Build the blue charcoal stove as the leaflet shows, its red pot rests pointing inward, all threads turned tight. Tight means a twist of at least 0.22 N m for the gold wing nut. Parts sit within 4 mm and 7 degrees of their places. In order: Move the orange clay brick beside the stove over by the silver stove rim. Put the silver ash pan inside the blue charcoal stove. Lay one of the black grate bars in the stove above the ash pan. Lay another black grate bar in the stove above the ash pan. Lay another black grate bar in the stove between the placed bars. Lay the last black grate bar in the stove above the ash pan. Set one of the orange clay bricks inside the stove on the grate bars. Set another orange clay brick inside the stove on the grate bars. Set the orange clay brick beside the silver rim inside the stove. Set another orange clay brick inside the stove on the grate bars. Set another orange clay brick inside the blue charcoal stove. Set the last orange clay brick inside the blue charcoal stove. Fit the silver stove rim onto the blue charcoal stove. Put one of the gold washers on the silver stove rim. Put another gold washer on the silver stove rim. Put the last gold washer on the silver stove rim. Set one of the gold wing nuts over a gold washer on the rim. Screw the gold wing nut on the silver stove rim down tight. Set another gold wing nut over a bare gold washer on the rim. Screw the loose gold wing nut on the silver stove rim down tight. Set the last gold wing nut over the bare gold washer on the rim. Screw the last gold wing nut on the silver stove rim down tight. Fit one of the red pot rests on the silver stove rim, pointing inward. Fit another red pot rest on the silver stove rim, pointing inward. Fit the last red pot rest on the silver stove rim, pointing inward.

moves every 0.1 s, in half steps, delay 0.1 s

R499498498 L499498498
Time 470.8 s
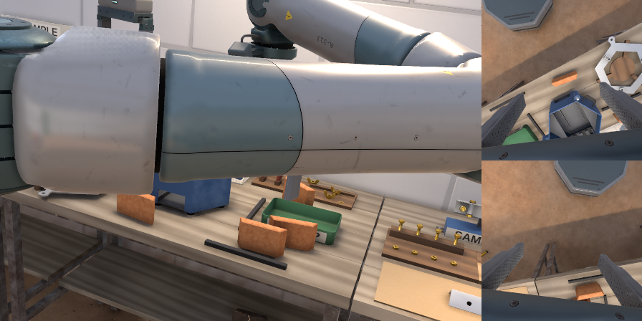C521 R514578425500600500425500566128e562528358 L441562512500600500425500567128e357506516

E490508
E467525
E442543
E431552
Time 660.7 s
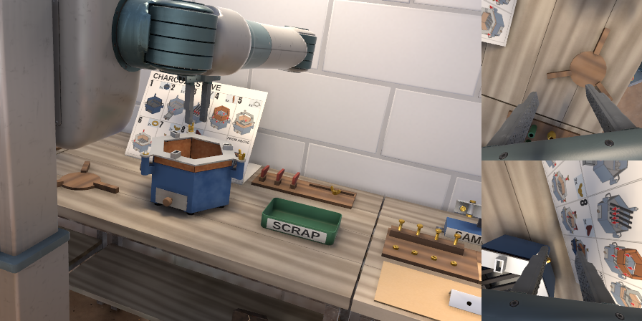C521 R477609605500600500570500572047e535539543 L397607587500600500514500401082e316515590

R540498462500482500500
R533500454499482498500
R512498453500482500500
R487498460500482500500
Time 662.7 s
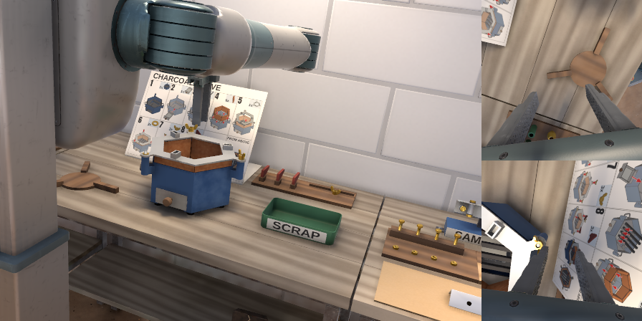C521 R480610604500600500530500595047e538539541 L397607587500600500514500401082e316515590

R483498461499482498500
R461498471499482498500
R453498480500480500500
R457498480498470501500
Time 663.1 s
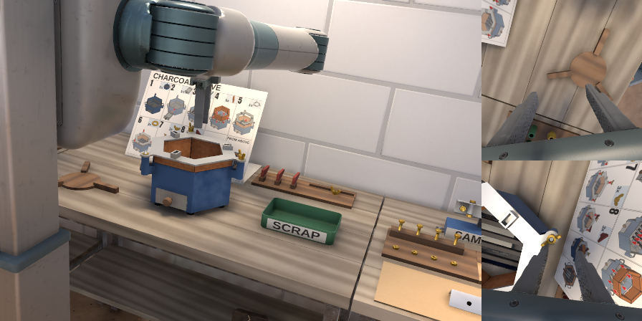C521 R480610599501600500521499598046e540539539 L398607587500600500514500401082e316515590

R470500475498460501500
R485508477500452500500
R496516485500452500500
R500516492501464502500
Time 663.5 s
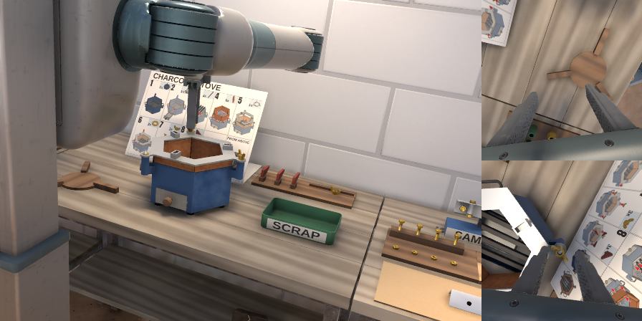C521 R474610596501600500502500600047e538539541 L397607587500600500514500401082e316515590

hold
hold
R501498498500496500500
hold
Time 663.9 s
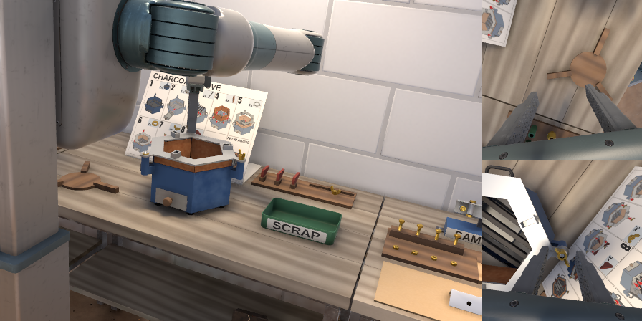C521 R474612595500600500487500599047e539540540 L398607587500600500514500401082e316515590

hold
hold
R501498498500500500468
hold
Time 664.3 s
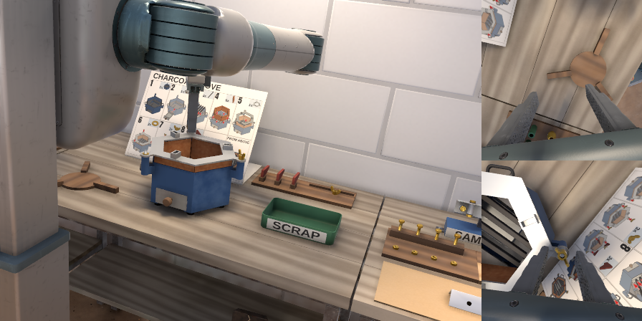C521 R474612595500600500486500599047e539540540 L397607587500600500514500401082e316515590

hold
hold
R501500496500508500500
R501500496500544500500
